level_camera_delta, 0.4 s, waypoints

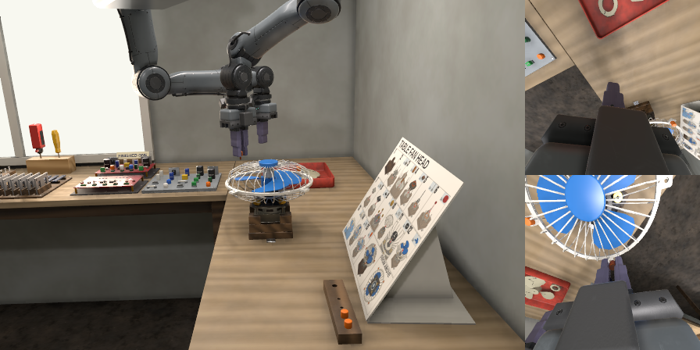R -73 253 1204, 0 100 -1, -75 0 -66, 12. L -9 266 1451, 0 100 0, 81 0 -59, 0. Base. Camera 473, -1 26 97, 100 4 0

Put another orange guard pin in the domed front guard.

R489531525500493500488 L500500499500500500500 B500500500
